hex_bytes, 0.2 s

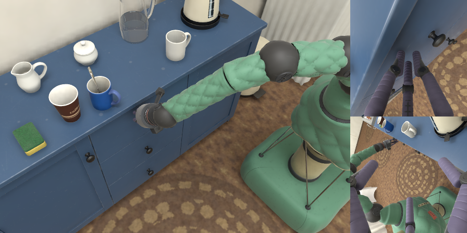R 479 497 1101, -78 53 -33, -21 28 94, 102. L -106 912 653, -43 74 51, 90 34 28, 17. Camera 1075, 3 81 58, 100 -4 0

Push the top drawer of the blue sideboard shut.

8008017FF8008008000017DC8127B8800800800D69
